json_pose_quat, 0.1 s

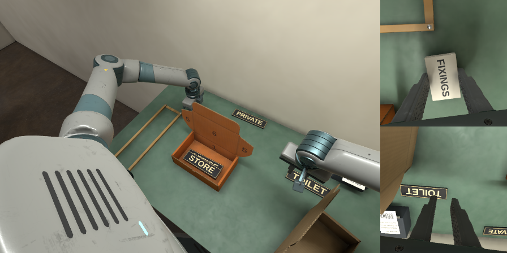R 559 -59 222, 23 4 -97, -15 99 0, 26. L 574 484 27, 0 0 -100, 95 32 0, 51. Base. Camera 143 -93 946, 32 48 -81, 75 -66 -9
{"right": {"position": [0.559, -0.059, 0.222], "rotation": [0.119, -0.075, 0.990, 0.010], "gripper": 0.026}, "left": {"position": [0.574, 0.484, 0.027], "rotation": [0.001, -0.583, -0.812, -0.001], "gripper": 0.051}, "base": [0.000, 0.000, 0.000]}

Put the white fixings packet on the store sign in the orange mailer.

{"right": {"position": [0.558, -0.059, 0.223]}, "left": {"position": [0.575, 0.479, 0.095], "rotation": [0.003, -0.586, -0.810, 0.001], "gripper": 0.047}}
